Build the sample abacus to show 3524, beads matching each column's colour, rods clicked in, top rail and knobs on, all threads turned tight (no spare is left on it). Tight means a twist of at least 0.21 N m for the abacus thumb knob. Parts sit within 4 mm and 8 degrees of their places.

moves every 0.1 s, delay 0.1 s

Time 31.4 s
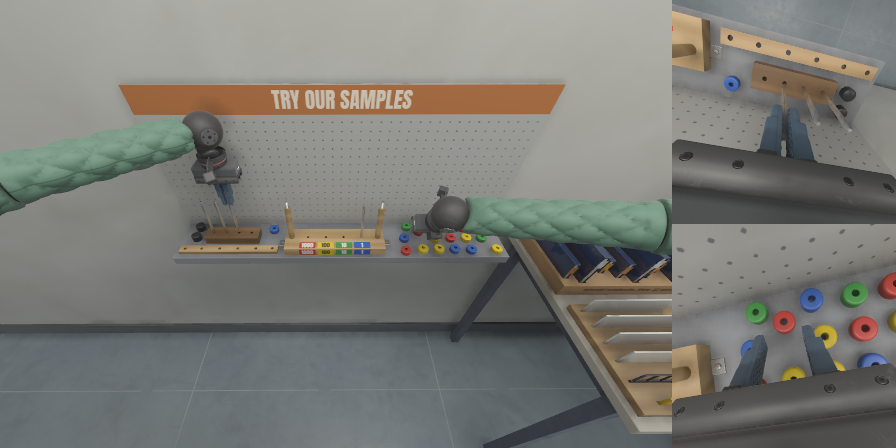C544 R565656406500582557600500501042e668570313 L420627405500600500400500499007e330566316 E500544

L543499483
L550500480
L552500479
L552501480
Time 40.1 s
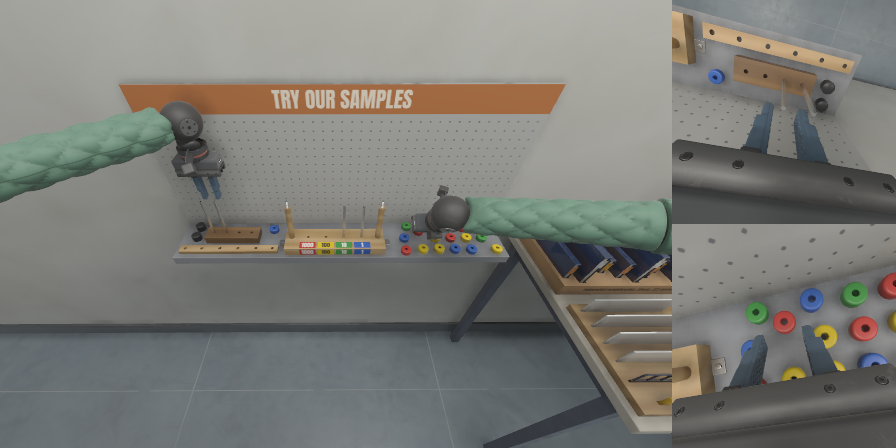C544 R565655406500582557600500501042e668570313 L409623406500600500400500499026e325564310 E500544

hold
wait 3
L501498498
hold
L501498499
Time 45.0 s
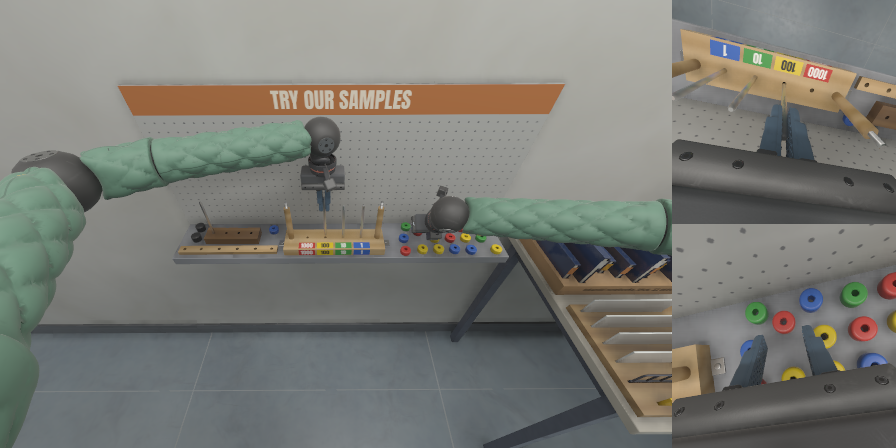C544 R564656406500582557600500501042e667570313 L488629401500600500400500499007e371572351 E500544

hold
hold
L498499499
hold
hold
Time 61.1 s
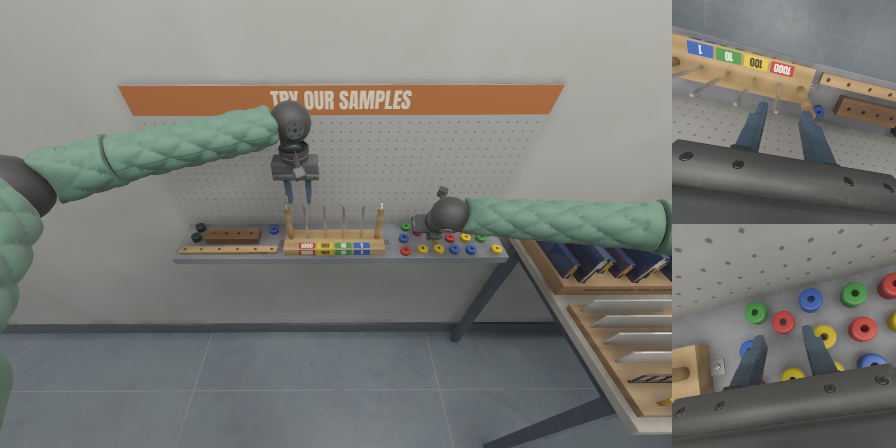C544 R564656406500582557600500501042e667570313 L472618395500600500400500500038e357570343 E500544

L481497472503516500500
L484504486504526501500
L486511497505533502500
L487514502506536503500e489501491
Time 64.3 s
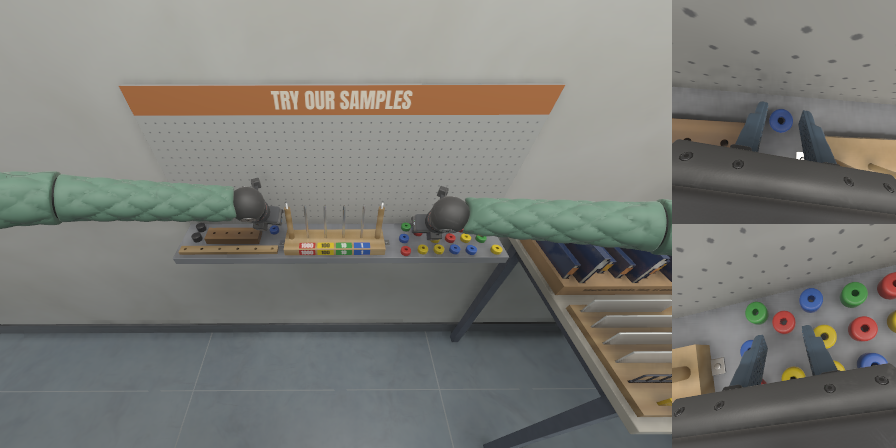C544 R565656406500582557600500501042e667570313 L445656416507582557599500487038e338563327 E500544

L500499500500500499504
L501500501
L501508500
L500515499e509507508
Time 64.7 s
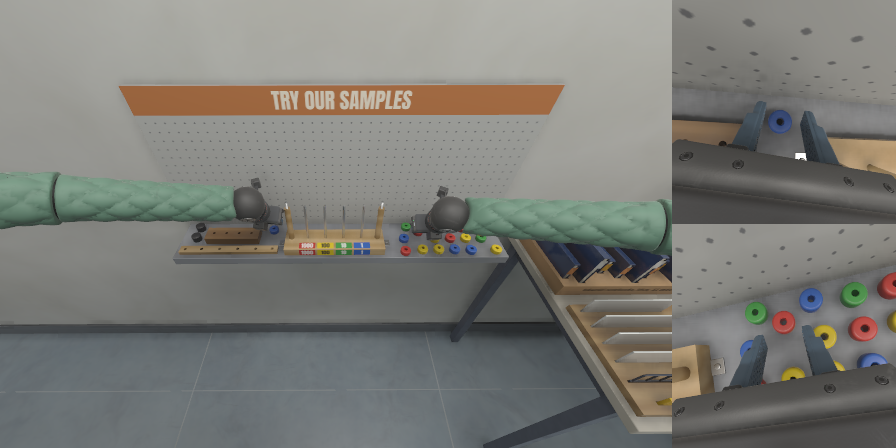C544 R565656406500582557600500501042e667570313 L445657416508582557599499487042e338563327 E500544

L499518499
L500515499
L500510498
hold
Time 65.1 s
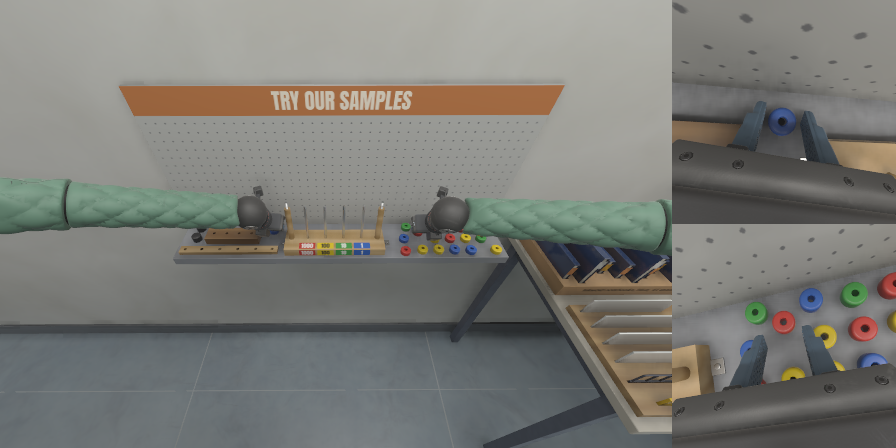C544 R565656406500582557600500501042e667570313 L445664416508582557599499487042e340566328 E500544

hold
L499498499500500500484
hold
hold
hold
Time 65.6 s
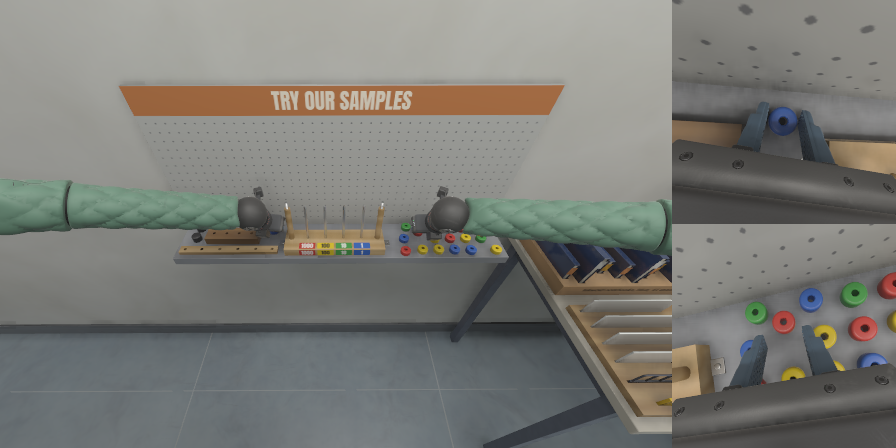C544 R565656406500582557600500501042e667570313 L445664416508582557599499487031e340567328 E500544

L500497499
L500490499
L499480498500500500493
L499466495500499500500
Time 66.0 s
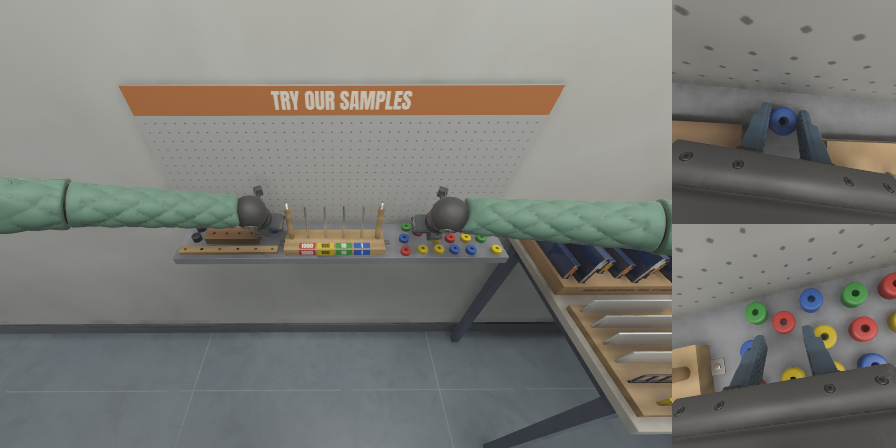C544 R565656406500582557600500501042e667570313 L445662416508582557599499487031e340566328 E500544

L499454491500498500500
L497447487500496500504
L495444483500495500500
Re496502505 L495446482500494501500e494476493
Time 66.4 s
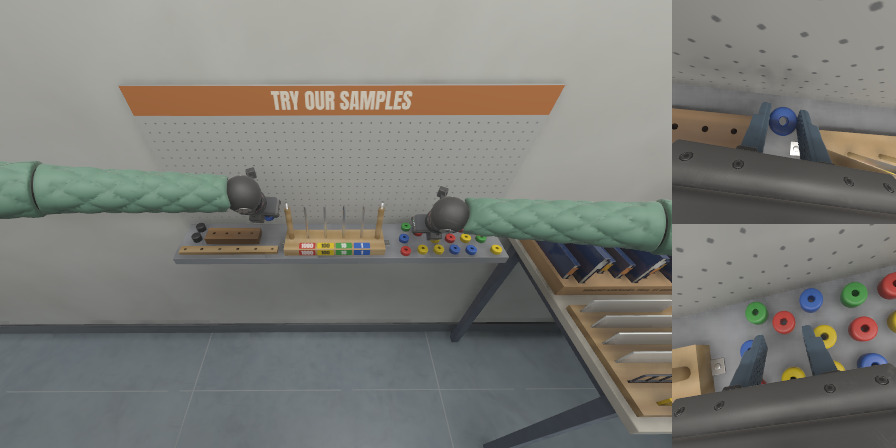C544 R565656406500582557600500501042e668570313 L445646413506582557600499490031e336558325 E500544

Re496503505 L496446482500494501500e495475495
L503451483500495500500e500477499
L511459485500496500500e506483506
L528475489500497500500
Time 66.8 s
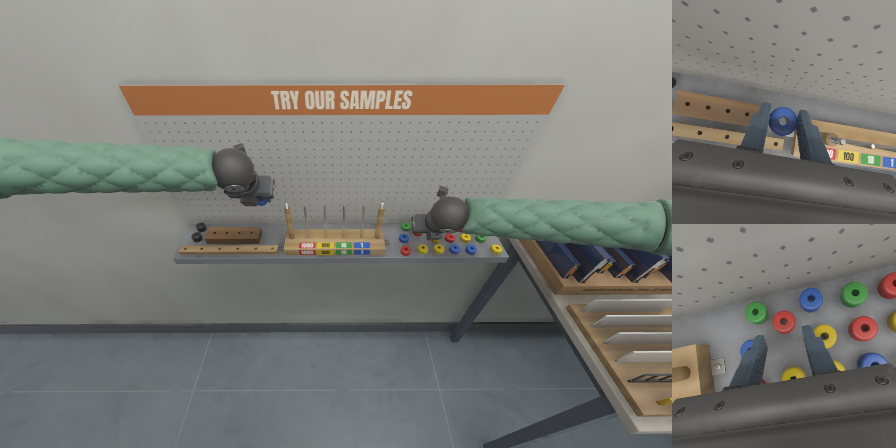C544 R565656406500582557600500501042e668570313 L445622405501582558600500499031e333548321 E500544

L544489493
L554499496
L556502498e546502542
L556503498e550503541
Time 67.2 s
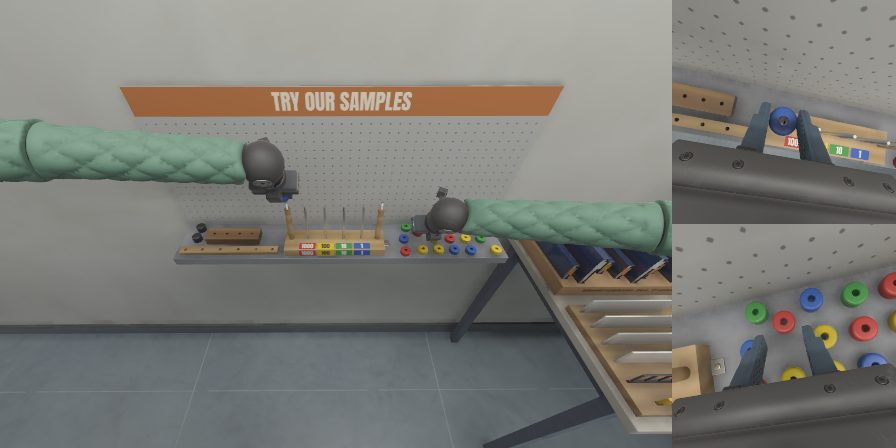C544 R565657407500582557600500501042e667571313 L463619403500582558600500501031e343546332 E500544

L557502498500500500500e553503540
L556502498
L556503498
L556503499
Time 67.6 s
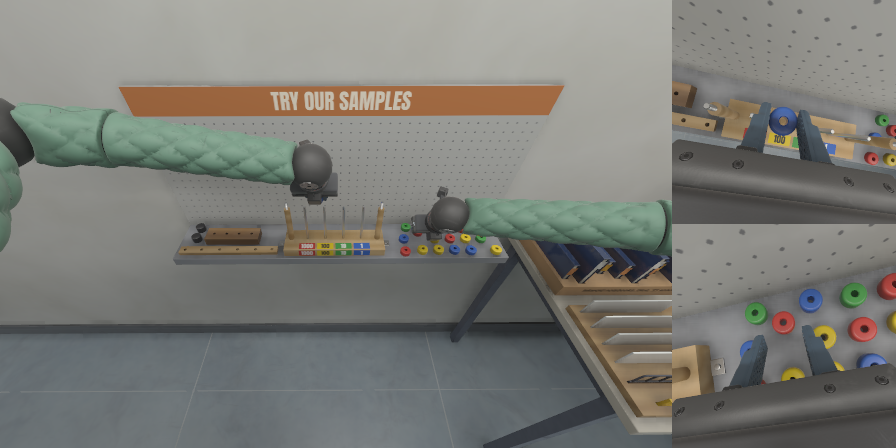C544 R564656406500582557600500501042e667570313 L487621403499582557600500501031e363546348 E500544

L555503500
L550503499
L542502498e543505517
Re498503503 L530500498
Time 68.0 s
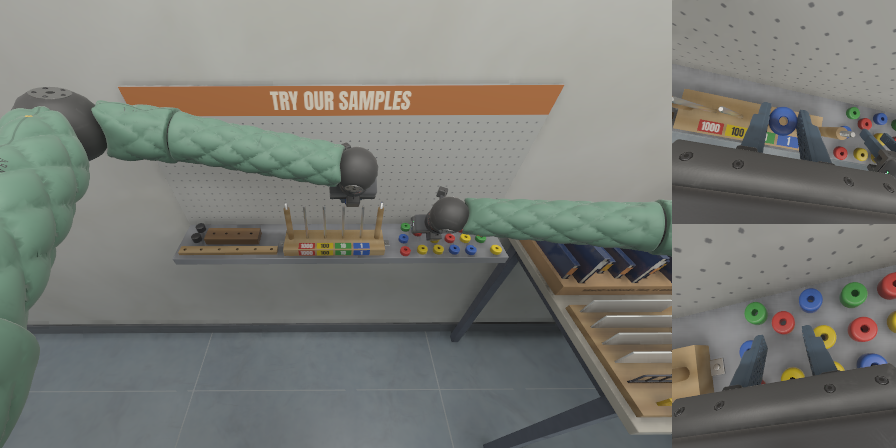C544 R564656406500582557600500501042e667570313 L509622403499582557600500501031e384549359 E500544

L517499499e519506507
L506497499e509506504
L501501498
hold
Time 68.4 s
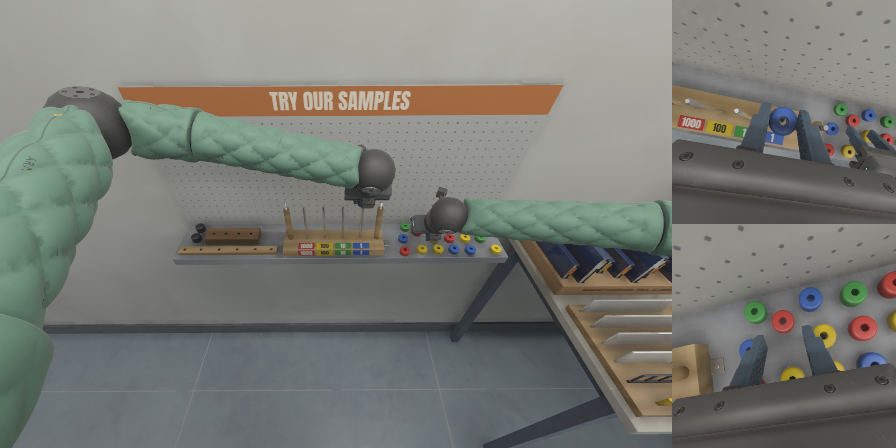C544 R564658406500582557600500501042e666572313 L515624403499582557600500501031e392551362 E500544

L499501498
hold
hold
R499498500501497500496 L499500500
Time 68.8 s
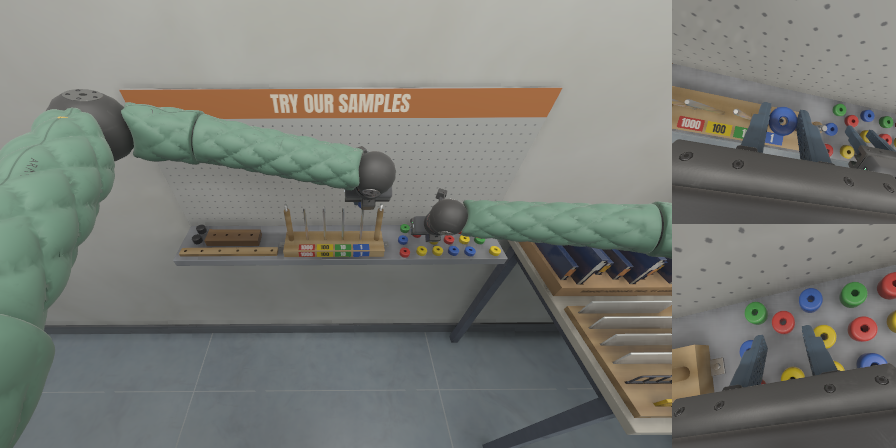C544 R564658406500582557600500501042e666571313 L516624403500582557600500501031e393551362 E500544

R499498502501494500500 L499503500
R499498506500490500500 L499507500
R499498509500486500500 L500510499
R499498511500483500500 L499518499
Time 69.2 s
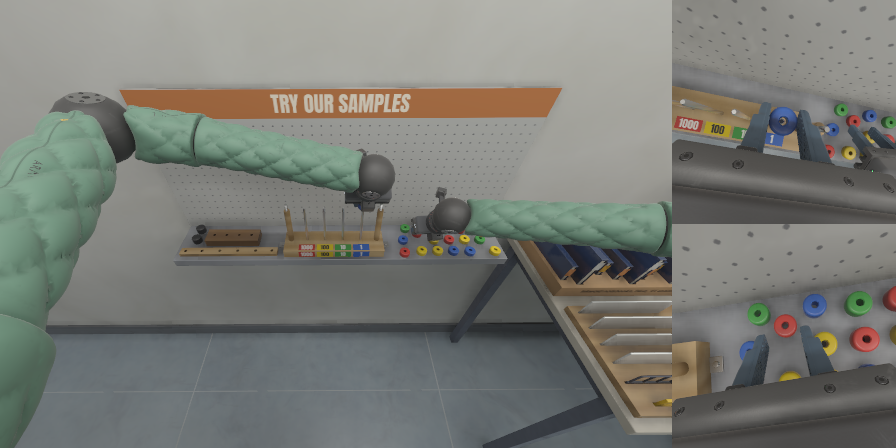C544 R564658408494582557599500511038e667571312 L516627403500582557600500501031e393552362 E500544

R499499510500482500500e500492502 L499528499
R499499509500484500500e499490504 L499541499
R499498507500487500500 L499549499
R499498504500491500500 L499548499
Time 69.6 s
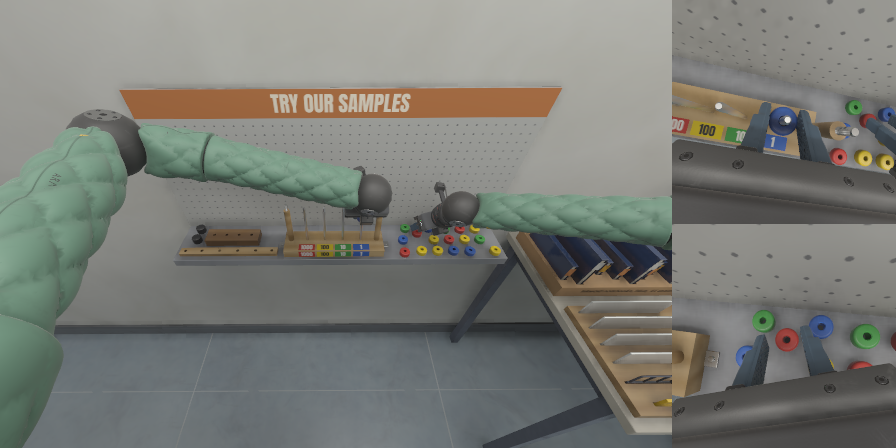C544 R564658413480582554594500535038e668567311 L516641403499582557600500501031e395559363 E500544

R499499502500494500500 L499543499
R499507500 L500530498
R499515499500499500500 L499519498500500500510
R499519498 L499508499
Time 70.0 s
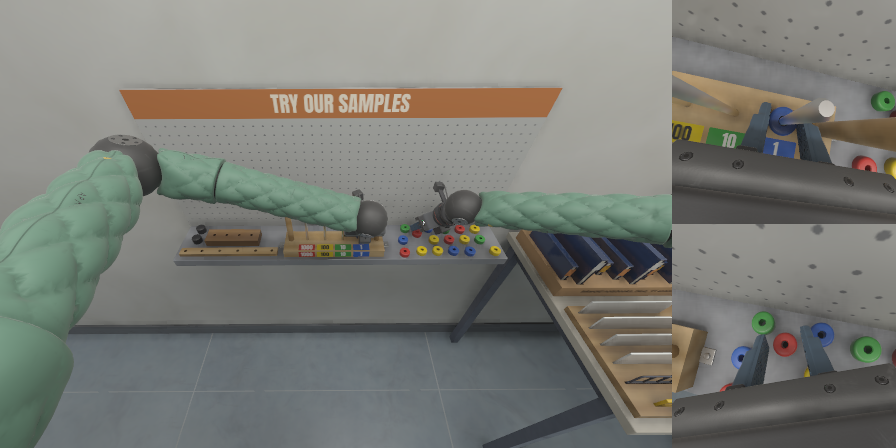C544 R564660414476582552591500542038e668566311 L516658403500582557600500501031e397570362 E500544

R499515499501500500488
R499508498
R499501499500500500500
hold
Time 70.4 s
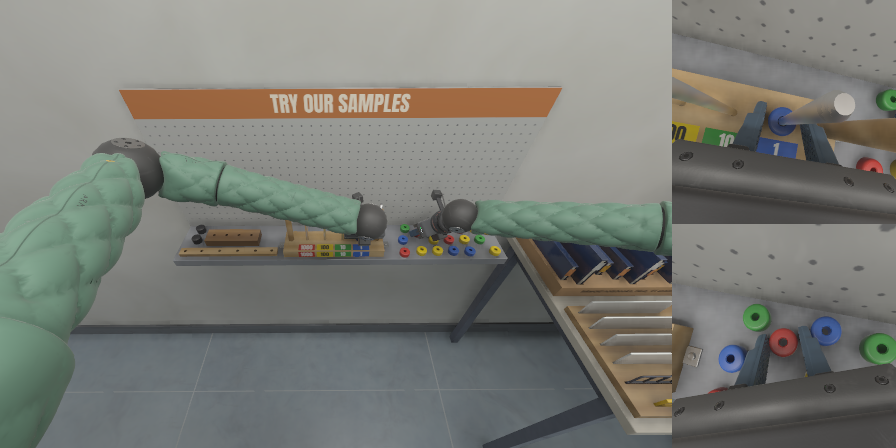C544 R564666414476582552591500542035e667570312 L516659403499582557600500501041e397572362 E500544

hold
hold
R499498499500500500493 L499498498
L499494492
R499497499 L499490484
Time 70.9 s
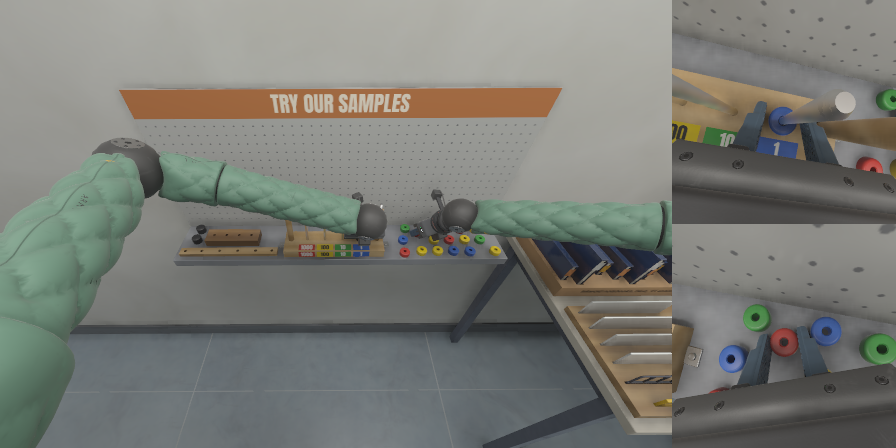C544 R564666414476582552591500542031e667570312 L516659403499582557600500501041e397572362 E500544

R499490499e497495505 L496486475500499499500e497496500
R498481498e498491504 L490484470499497498493e490496498
R493468496500503500500e499489504 L475487475496491494500e475502491
R487458494500506500500e497488506 L460493485493486491500
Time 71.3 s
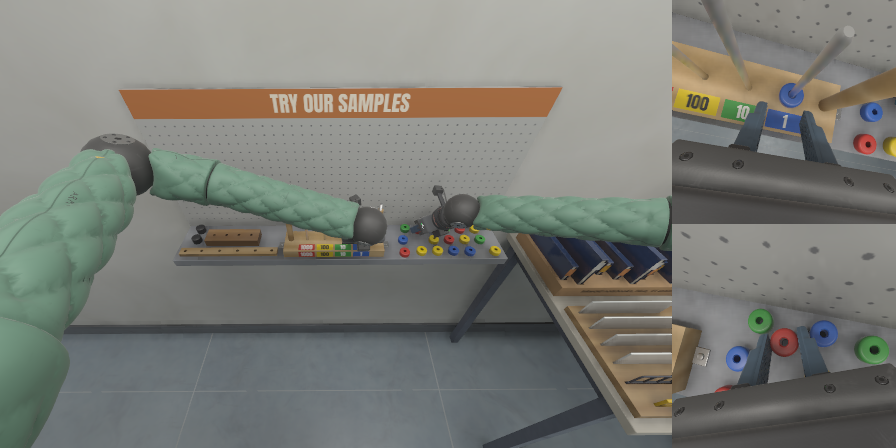C544 R563661413476582552591500541031e667567312 L513653392500583556600498504034e394570361 E500544

R478454492500509499500e494489511 L448498493492482489500
R471455489500512499500e489492517 L445499495491480489500
R468456488500514500500e484493522 L444500495491479489500
R468455488500515500500e482491525 L444499496491478489500
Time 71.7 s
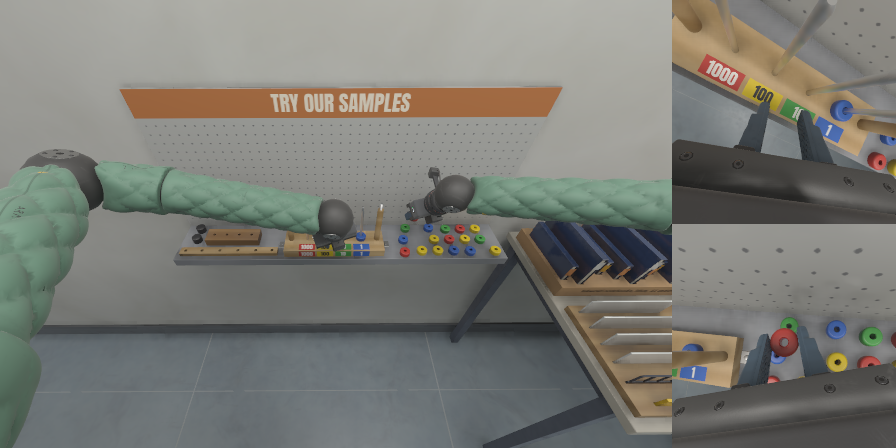C544 R554642410484582555596500528031e667562314 L492652390500589546594484531034e374573353 E500544

R469456487500514500500e479491527 L444500495490478490500
R469458487500514500500e476491529 L445499495490479491500
R462462489500512500500e470489535 L444498495491478492500
R455471490500509499500e461492541 L443499495491477493500
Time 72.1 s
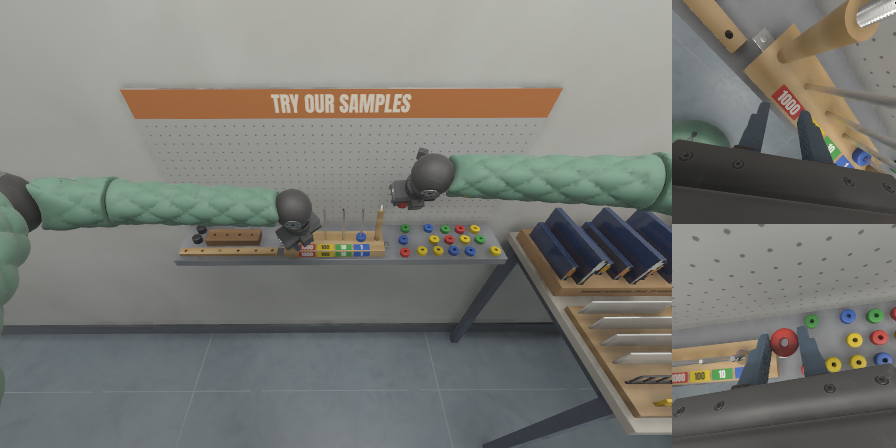C544 R542625405495582558600501507031e660558323 L469653388500594533576478561034e353575338 E500544

R449485493500505499500e459499541 L444500497491477494500
R446495495e456502540 L445499499491477494500
R443503496e451508540 L445502501490476495500
R445504498e452509536 L447503504490476496500
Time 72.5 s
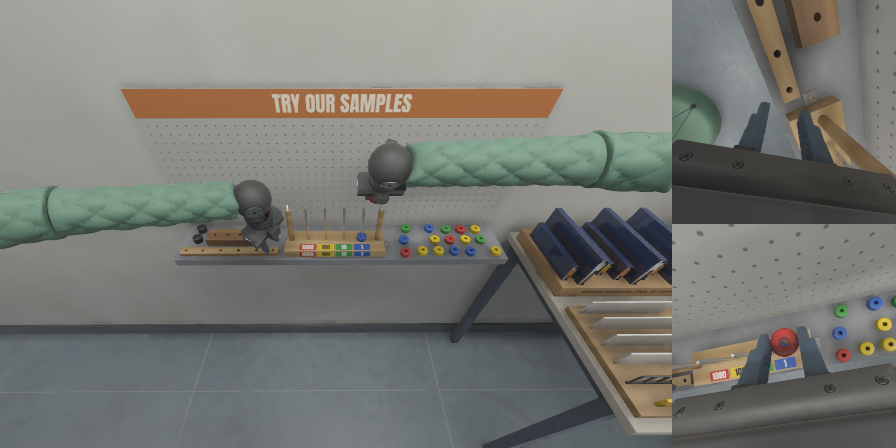C544 R521620403500582558600500501031e644555340 L447653387500598520549482585034e337574323 E500544

R445504499e447508535 L446502507490476497500
R446504498e449507531 L449503507491477498500
R446503498e448509528 L455502507492479499500
R448503498e448509525 L461501506493482499500
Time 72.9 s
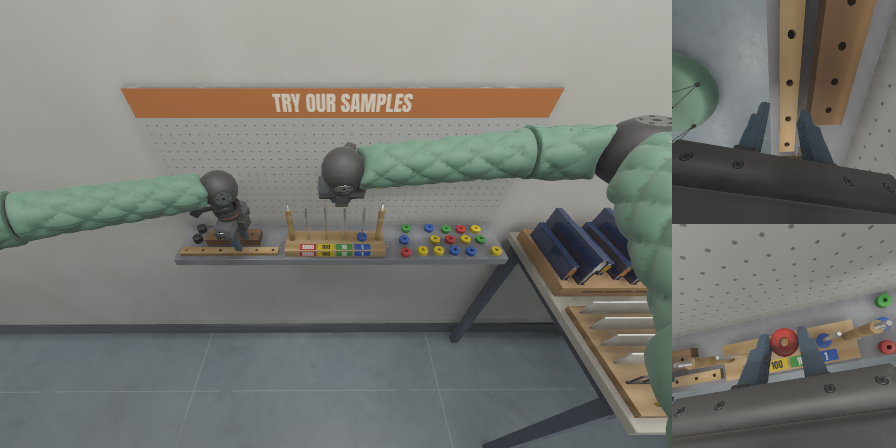C544 R500622402500582558600500501031e624558354 L427655390500600508520492598034e328572311 E500544

R454504498e454510520 L474501504495488500500
R460502499e459509516 L484500502497492500500
R472501499e470506511 L494499501
R482499498
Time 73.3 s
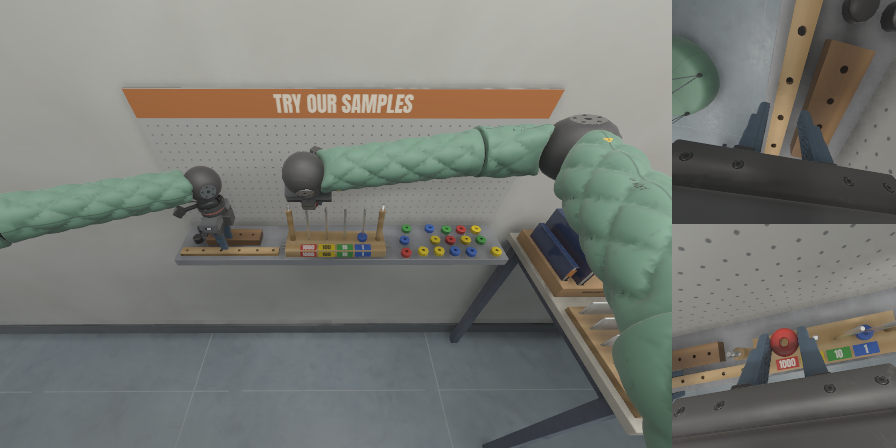C544 R481624402500582558600499501031e606561362 L415656392501600500500500600034e325572307 E500544

R493499498
hold
hold
hold
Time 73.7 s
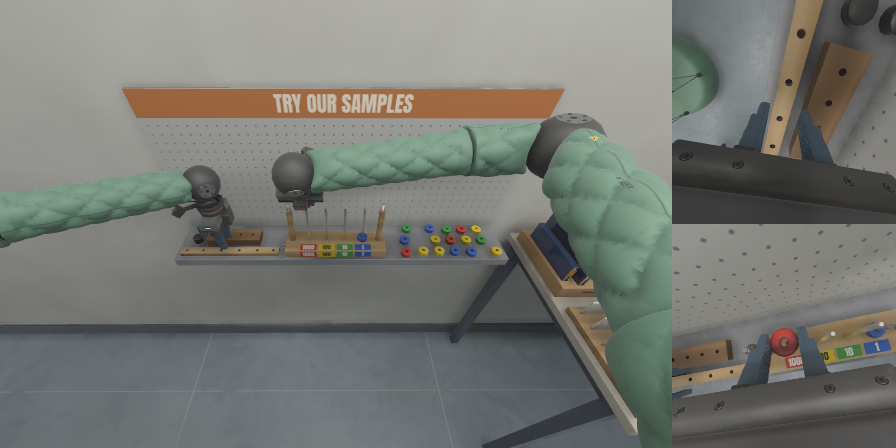C544 R475624402500582558600500501031e600561364 L414656392501600500499500600034e325572306 E500544

hold
R501499499
R503499499 L502498499
L503498499
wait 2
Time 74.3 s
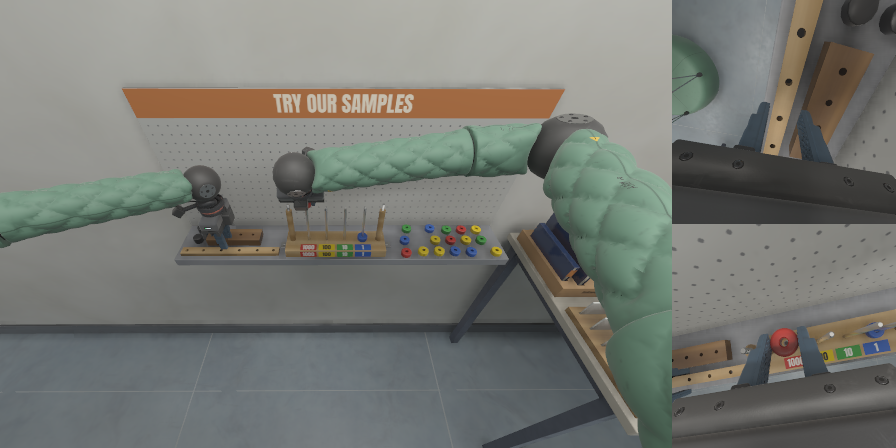C544 R476624402500582558600500501031e601561364 L414656392501600500499500600034e325572307 E500544

hold
R501503499
R501507498
R501511498
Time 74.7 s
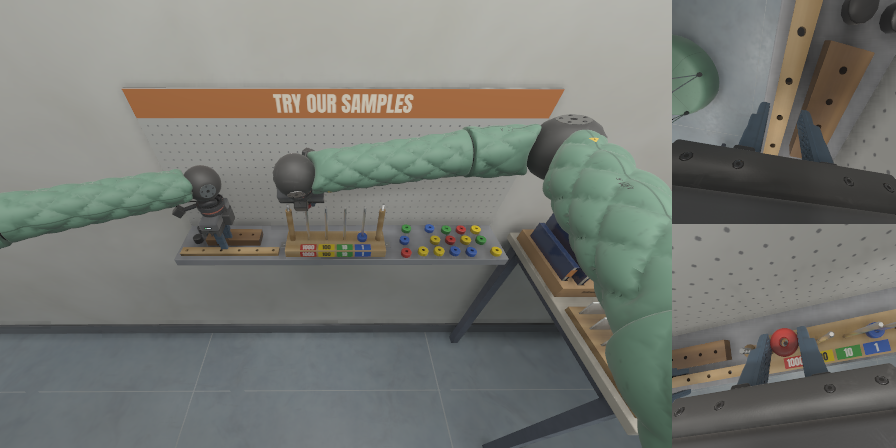C544 R476626402500582558600500501031e601561364 L414656392501600500499500600034e325572307 E500544

R501515499
R501525499
R501535499e494520500
R501543499e493526499
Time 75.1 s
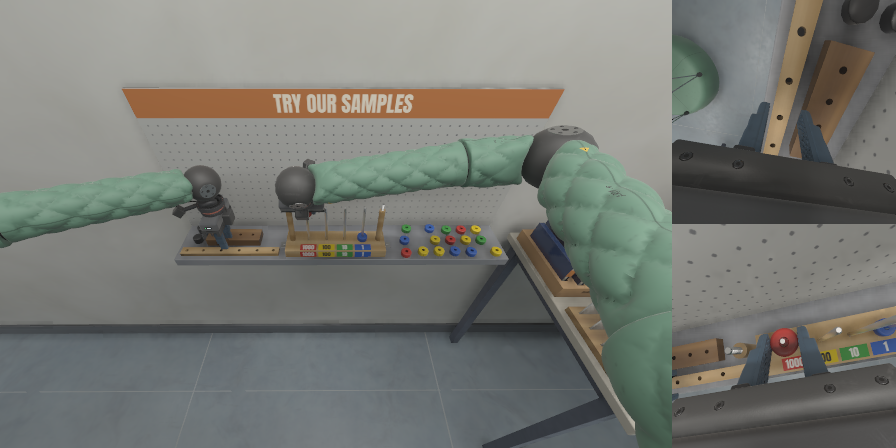C544 R476635402500582558600500501031e600566364 L414656392501600500499500600034e325572307 E500544

R501546499500500501500e493528498
R501542498
R501533499
R501524498
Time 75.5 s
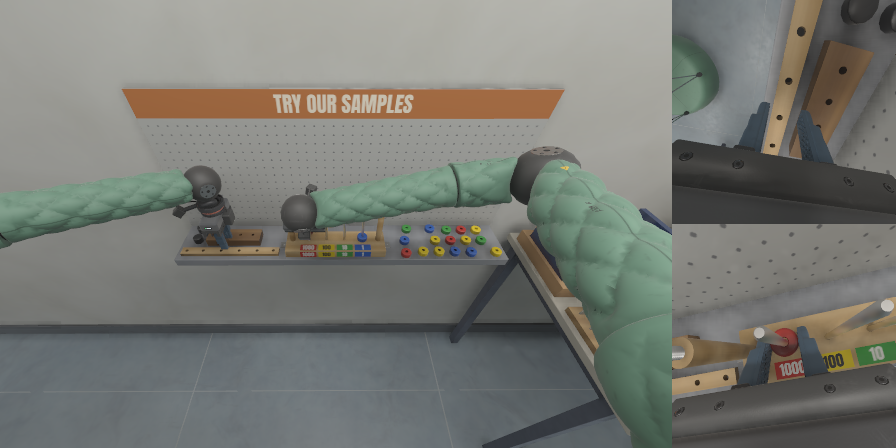C544 R476651402499582558600500501031e599576363 L415656392501600500499500600034e325572307 E500544

R501514498500500500510
R501505498
hold
R501498499
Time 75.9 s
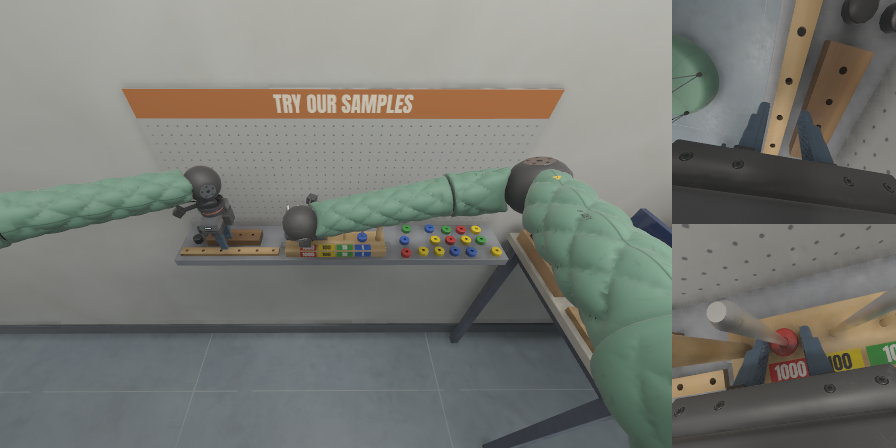C544 R476659402499582557600500501041e598581362 L415656392501600500499500600034e325572307 E500544

R501497499
R500495493
R500491485e499498501
R502486476e501495501
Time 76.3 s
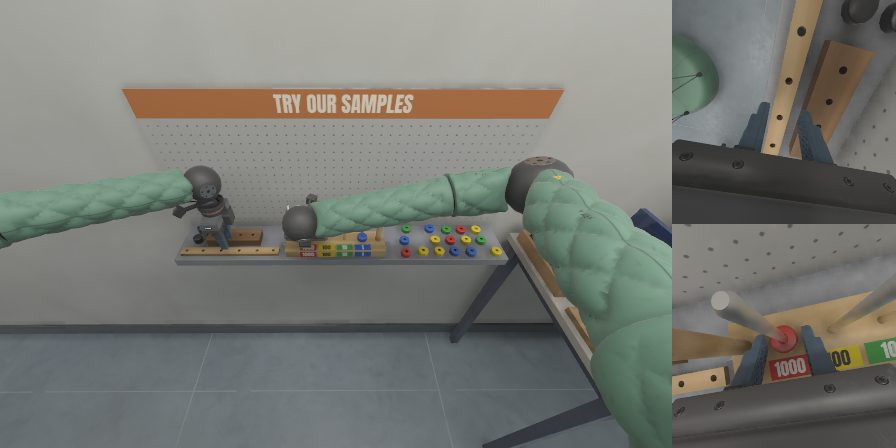C544 R476658400499582557600500501041e598581362 L415656392501600500499500600034e325572307 E500544

R508483471e507495499
R522487478e518495495
R537493489e532496489
R548497496e542495484
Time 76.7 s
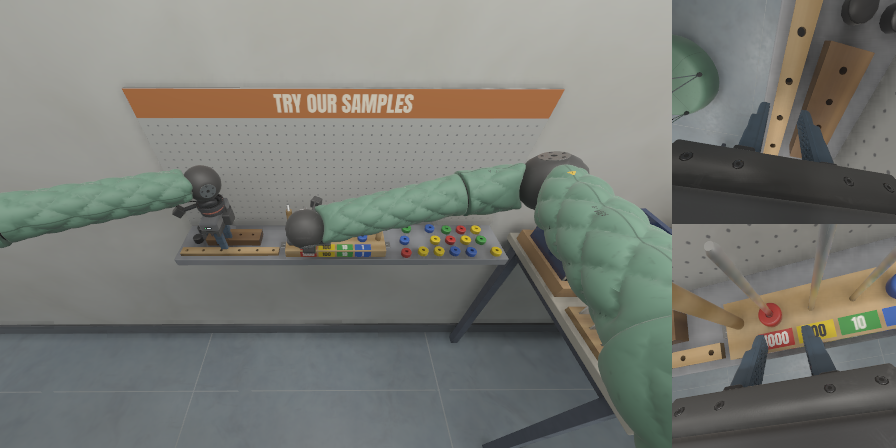C544 R480653391499582558600500501041e603578361 L415656392501600500499500600034e325572307 E500544

R554498499e548494480
R554498500e548493478
R554498500e547491476
R553498499e545491474
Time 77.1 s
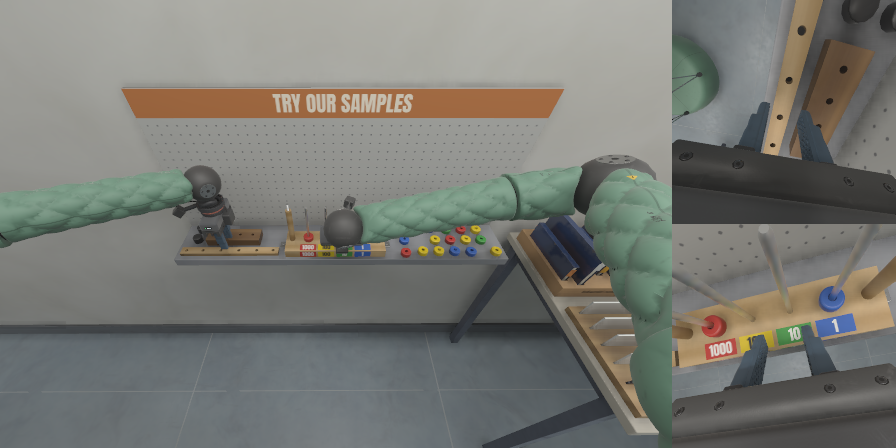C544 R503652391499582557600501501041e623575353 L414656392500600500499500600034e325572307 E500544

R556499500e546493470
R555499499e545493468
R555499500e542492467
R555500500e541493465
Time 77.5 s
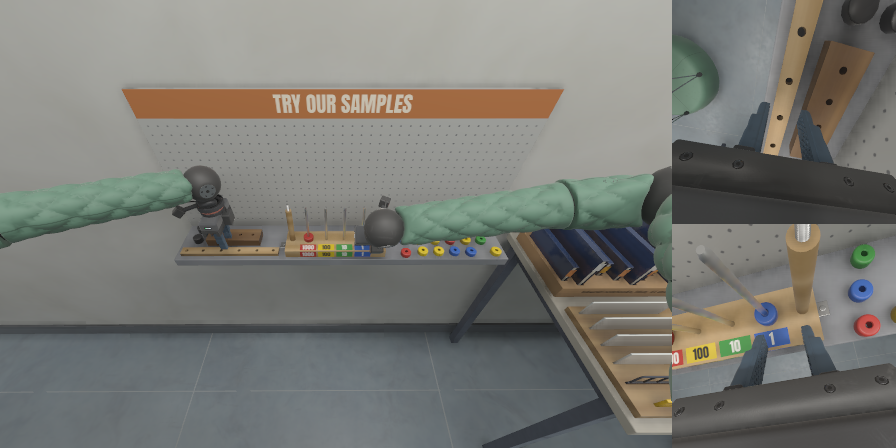C544 R526652391499582557600500501041e643571340 L414656392501600500499500600034e324572307 E500544

R553503501e536494466
R545508501e528499471
R536512502e520501478
R524512502e511503487
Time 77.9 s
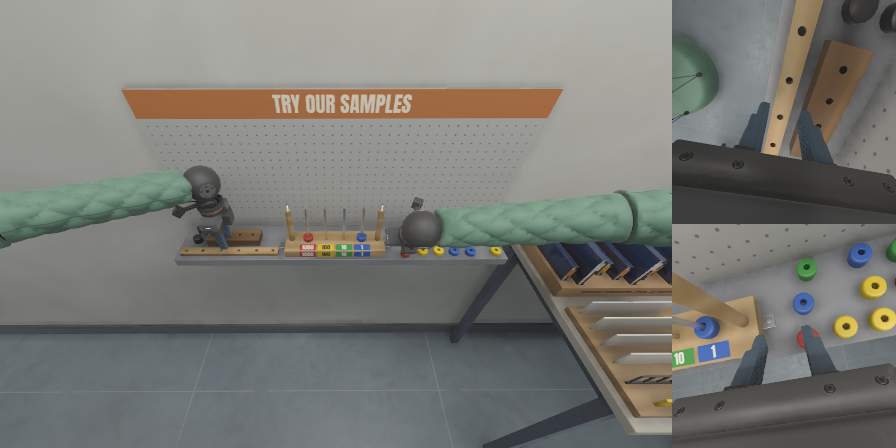C544 R546655392499582557600500501041e658568325 L414656393500600500499500600034e324572307 E500544

R515508502e503502495
Re500502500
R503501499
hold
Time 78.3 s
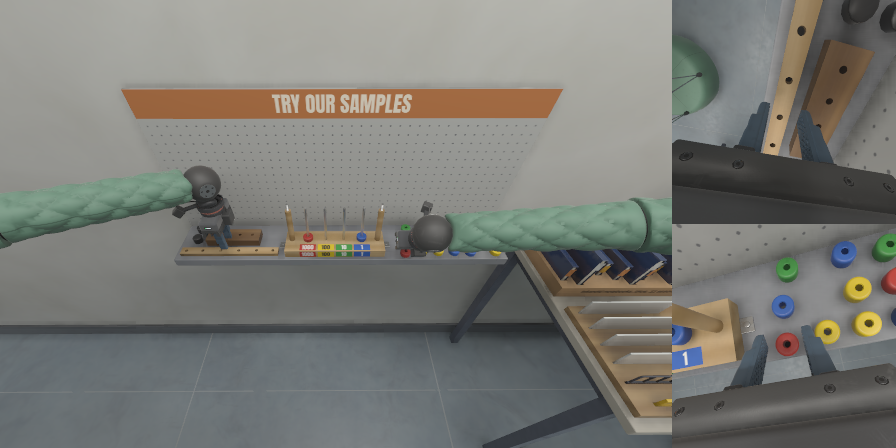C544 R551658393499582557600500501041e662568320 L414656393500600500499500600034e324572307 E500544

hold
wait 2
R499499499
hold
hold
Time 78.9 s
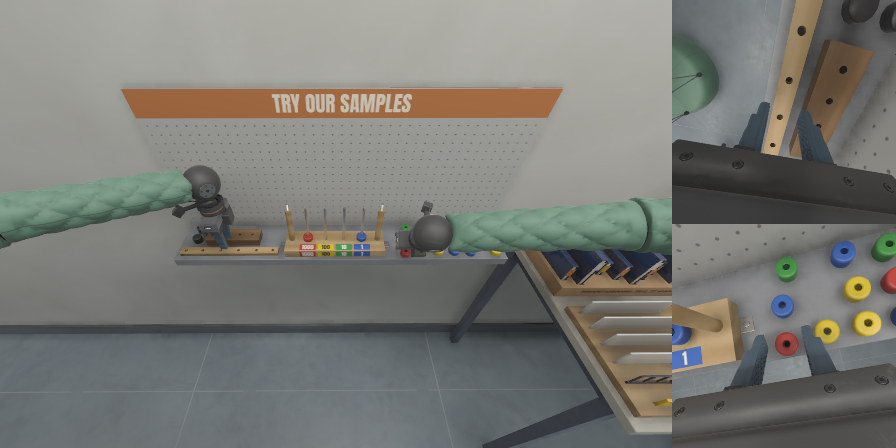C544 R551658393499582557600500501041e663569320 L414656393500600500499500600034e324572307 E500544

hold
R501501499
R502504500
R502510500
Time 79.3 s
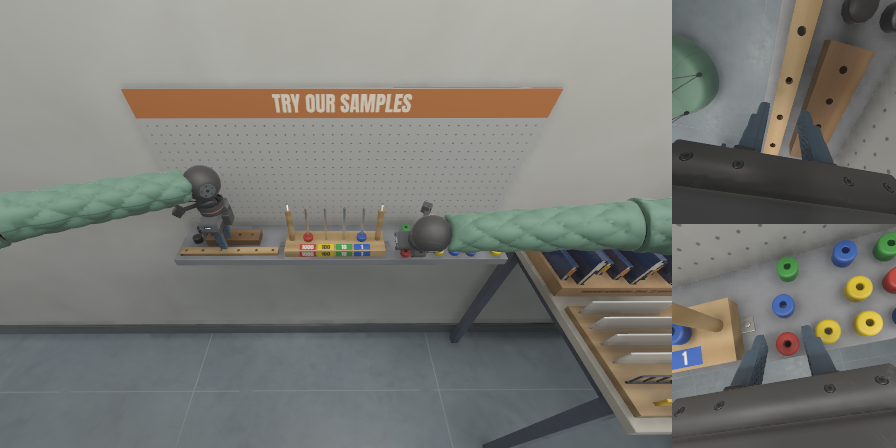C544 R551659393499582557600500501041e662569320 L414656393501600500499500600034e324572307 E500544

R501514499
R500516498
R501513499
R501507499
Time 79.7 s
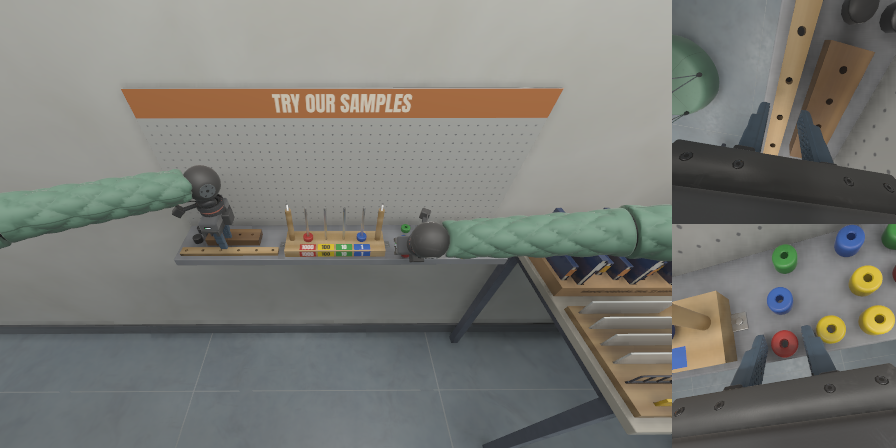C544 R551664393499582557600500501041e662572321 L414656393500600500499500600034e324572307 E500544

hold
hold
R500498499500500500485
hold
hold
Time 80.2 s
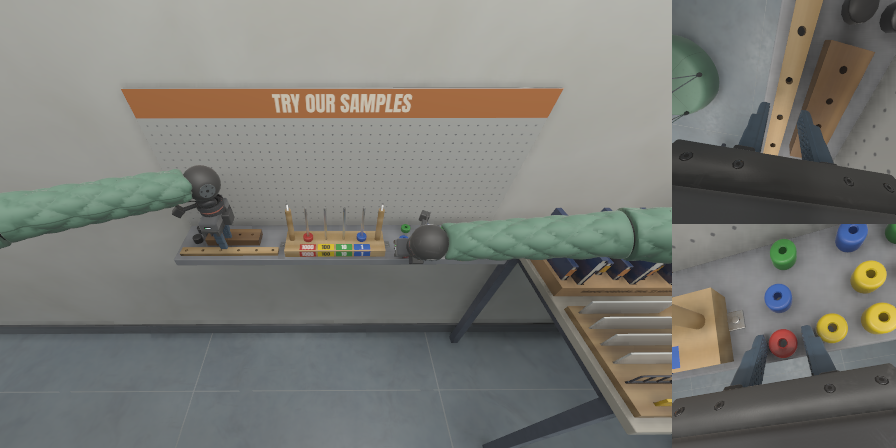C544 R552666393499582557600500501041e662573321 L414656393500600500499500600034e324572307 E500544

hold
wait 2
R500497499500500500493e496498505
R500491499e498494504
R500482499e499491503
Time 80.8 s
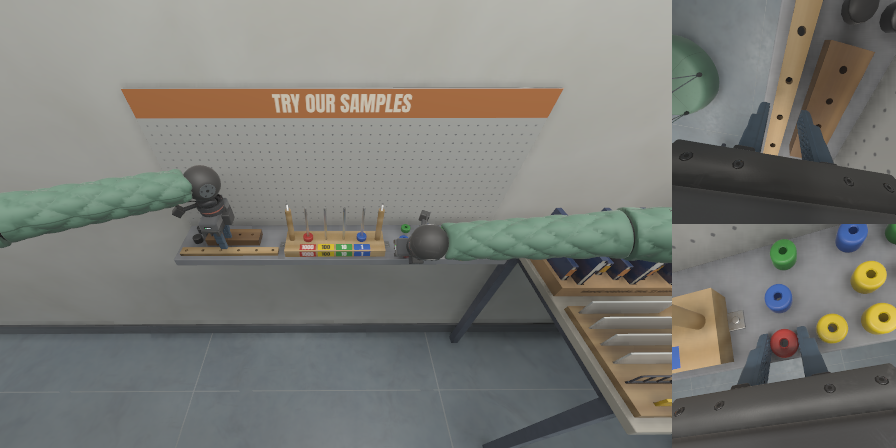C544 R551666393499582557600500501031e661573321 L414656392500600500499500600034e324572307 E500544

R498469501e500486503
R495457503e499480505
R490450506e495479509
R487450509e492480512
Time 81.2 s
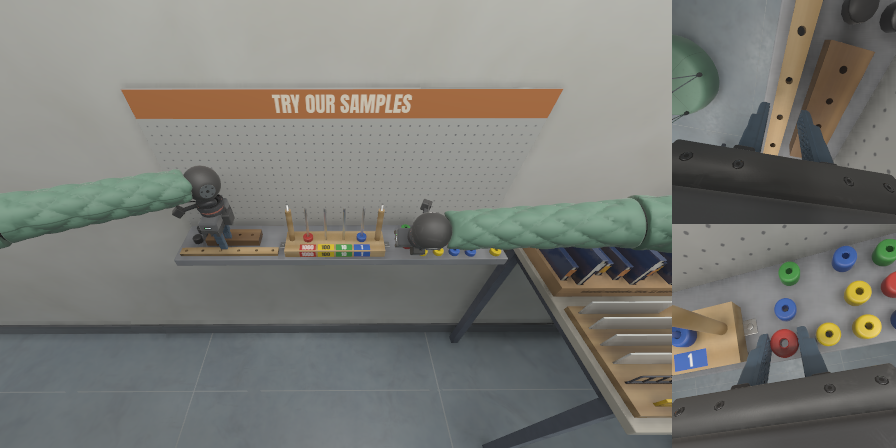C544 R550654394499582557600500501031e662567321 L414656392500600500499500600034e324572307 E500544

R484447511e490479514
R484448511e488478515
R483448511e487477516
R482451510e485478517 Le504504505
